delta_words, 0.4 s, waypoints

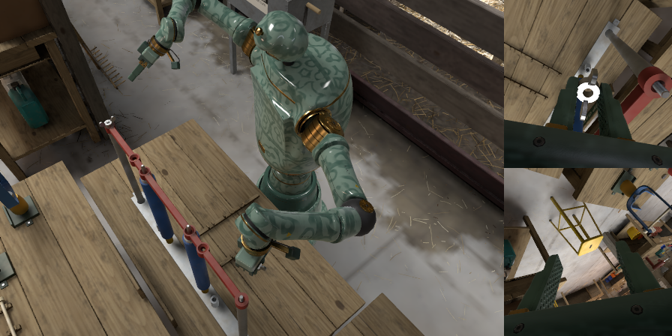R -401 912 1070, -70 68 -24, -5 -39 -92, 60. L 17 928 381, 1 100 0, -55 1 -83, 22. Base. Camera 1443, 0 81 59, 100 -1 0

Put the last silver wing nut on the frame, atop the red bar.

R left 1 L left 34 up 11 near 45 ccw 1 close 22 B500500500
